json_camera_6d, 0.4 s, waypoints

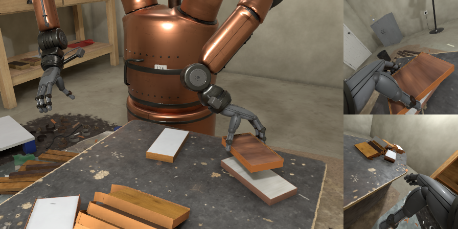R -325 -30 949, 35 92 21, -25 30 -92, 81, tips 13 -24 96, 17 102 96, 3 103 97, -10 103 94. L 193 75 813, 16 98 7, -97 18 -19, 79, tips 14 15 101, 18 -77 105, 3 -76 106, -10 -75 103. Camera 490, 0 -91 -42
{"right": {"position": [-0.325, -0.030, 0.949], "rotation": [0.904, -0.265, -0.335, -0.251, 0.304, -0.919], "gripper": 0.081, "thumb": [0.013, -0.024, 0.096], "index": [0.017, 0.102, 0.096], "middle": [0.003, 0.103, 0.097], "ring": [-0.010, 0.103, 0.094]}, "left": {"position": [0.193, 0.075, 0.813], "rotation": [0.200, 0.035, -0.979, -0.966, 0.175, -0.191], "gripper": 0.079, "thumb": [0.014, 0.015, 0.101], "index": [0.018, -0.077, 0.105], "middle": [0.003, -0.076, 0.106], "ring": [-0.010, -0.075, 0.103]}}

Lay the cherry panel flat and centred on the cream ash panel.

{"right": {"position": [-0.325, -0.030, 0.949], "rotation": [0.904, -0.265, -0.334, -0.251, 0.304, -0.919], "gripper": 0.081, "thumb": [0.013, -0.025, 0.095], "index": [0.017, 0.103, 0.096], "middle": [0.003, 0.103, 0.097], "ring": [-0.010, 0.104, 0.094]}, "left": {"position": [0.220, 0.075, 0.809], "rotation": [0.376, 0.018, -0.927, -0.898, 0.254, -0.359], "gripper": 0.065, "thumb": [0.011, -0.019, 0.104], "index": [0.017, -0.047, 0.101], "middle": [0.004, -0.053, 0.102], "ring": [-0.010, -0.068, 0.103]}}
